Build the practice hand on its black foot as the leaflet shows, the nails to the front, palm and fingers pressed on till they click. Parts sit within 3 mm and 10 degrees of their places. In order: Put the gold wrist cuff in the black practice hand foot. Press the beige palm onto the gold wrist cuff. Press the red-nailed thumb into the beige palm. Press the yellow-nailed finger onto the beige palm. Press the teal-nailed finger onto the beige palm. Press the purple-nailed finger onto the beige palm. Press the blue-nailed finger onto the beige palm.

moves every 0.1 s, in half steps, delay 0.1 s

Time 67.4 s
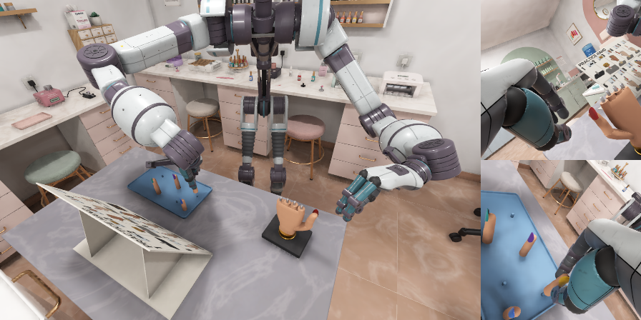C539 R450639397500600500490500599003t521541652i525573654m509555580e384549444 L559615338439574473568567531011t522458653i530427655m506427655e640623461

R503490498500504500500
R510474494500512500500e501486497
R518466487500522500500e501484497
R527472483501530497500e503490496
R530482481502536495500
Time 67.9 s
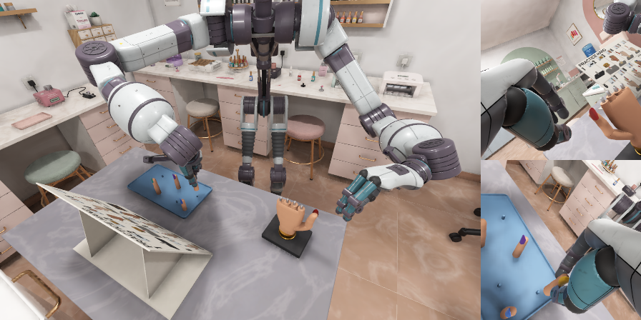C539 R452634396500600500500500600004t521541653i525573654m509556578e384547443 L559615338439574473568567531011t522458653i530427655m506427655e640623461

R530484481500540491500
R529484482499542489500
R527486483495540487500
R525486484494540485500e478502526
R526486485493540483500e475502530
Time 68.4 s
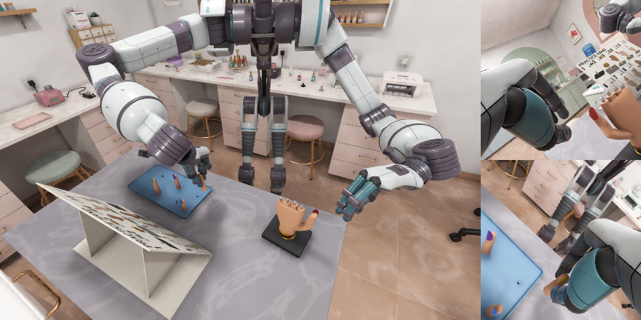C539 R461630391507600497534500594004t521541653i525573654m509556578e382549445 L559615338439574473568567531011t522458653i530427655m506427655e640623461

R526486485494540485500e474502531
R526488485492540486500e475506530
R526486485493540488500
R528484484493542492500
R528486484494542494500
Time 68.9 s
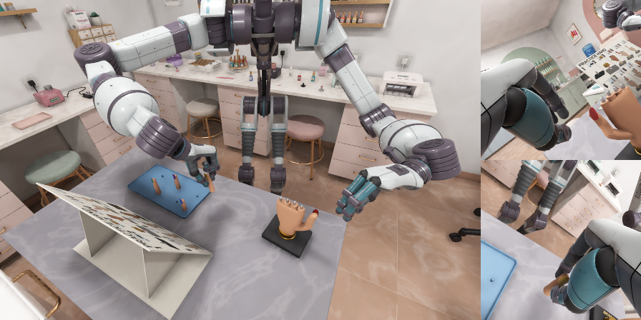C539 R468627387515598489564499577004t521541653i525573654m509556578e377549451 L559615338439574473568567531011t522458653i530427655m506427655e640623461

R530486483495542496500
R530486483498542497500e489490513
R532486484501542497500
R531484482503542501500t503509498i500492498
R531484482505540502500
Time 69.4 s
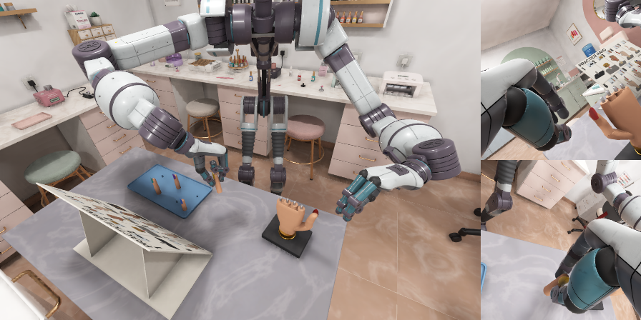C539 R475623382511598483587499549004t521541653i525573654m509556578e374548454 L559615338439574473568567531011t522458653i530427655m506427655e640623461

R533484481508540502500
R530486481510540501500e508478486
R532484480510540501500
R531484478512540500500
R533484481513540502500
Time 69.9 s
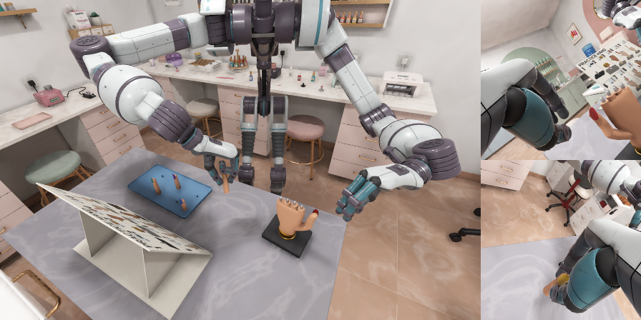C539 R483619378503599490599499516004t523541653i524574655m509556578e376544451 L559615338439574473568567531011t522458653i530427655m506427655e640623461

R532484480512540500500
R534482479511540499500e512474484
R534484479508540498500e514470483
R534482479505540497500e514466483
R535482480502540499500
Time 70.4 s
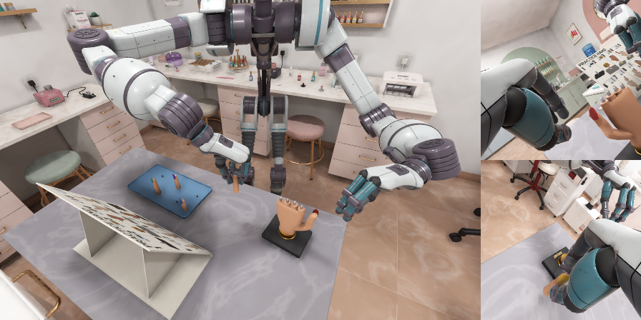C539 R491616373501600499598499480004t523541653i524574655m509556578e380538446 L559615338439574473568567531011t522458653i530427655m506427655e640623461

R535482480500542500500
R535480480497542499500
R535482480497542499500
R535484480497540499500e523462480
R533484481498540501500e525468479
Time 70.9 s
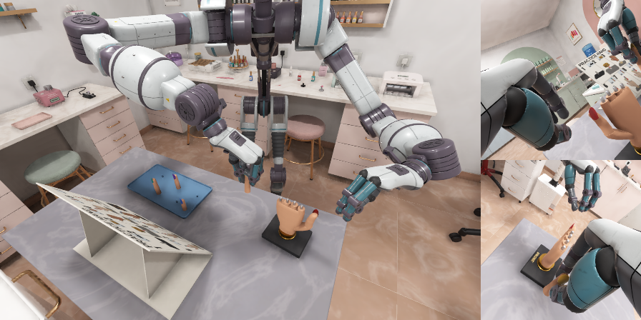C539 R500611368501600500584499447004t523541653i524574655m509556578e384529442 L559615338439574473568567531011t522458653i530427655m506427655e640623461

R532482480498542501500e527478475
R531486482500542500500e527492475
R531486482498542501500e527498475
R530482481497542499500e531498473 Lt500499500
R531488482498542501500t500508498
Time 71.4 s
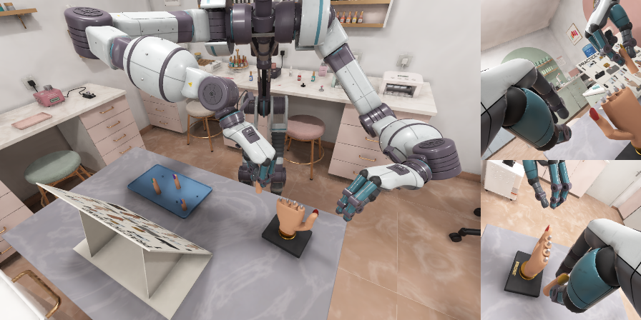C539 R508607363501600499560499420004t523541653i524574655m509556578e391524436 L559614338439574473568567531011t522458653i530427655m506427655e640623461

R531488482498542501500
R533480481498542501500
R530484483498542501500e549496465
R530488483499542503500e555492462
R531486482499542503500e559490462
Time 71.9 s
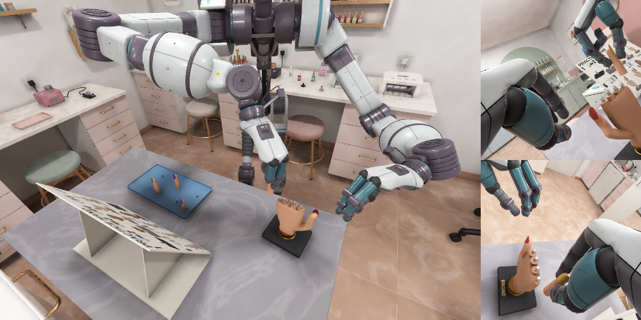C539 R515604359501600499527499404004t522541653i524573655m509556578e401524428 L559615338439574473568567531010t522457653i530427655m506427655e640623461

R531486482499542503500e562494463
R532484480498542501500e565492464
R531486482498542501500e567492465
R531488482501542502500e572494464
R532482480499542503500e575492467
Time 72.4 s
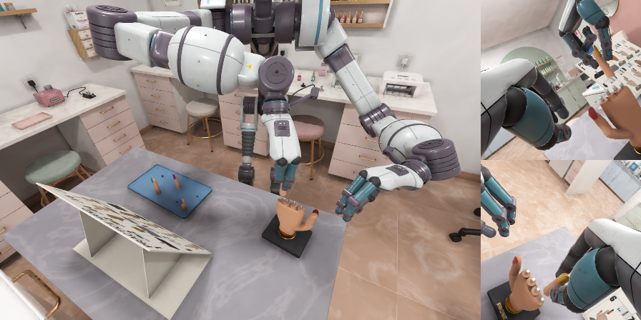C539 R523600354500600498491498400004t522541653i524573655m509556578e416523419 L559615338439575473568567531010t522457653i530427655m506427655e640623461

R534484479499542503500e578494468
R535486480499542503500e579496469
R534492483501540502500e577500473
R531500482501536502500e574502477
R524514486501528502500e561510482
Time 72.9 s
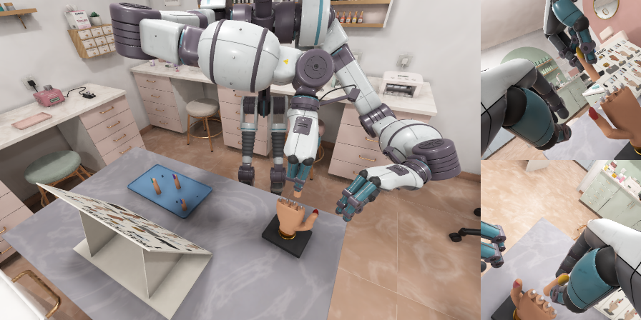C539 R532597349499600499457499410004t522541653i524573655m509556578e434522412 L559615338439574473568567531010t522457653i530427655m506427655e640623461

R516532491499518503500
R507532496498510501500
R502520499
hold
hold
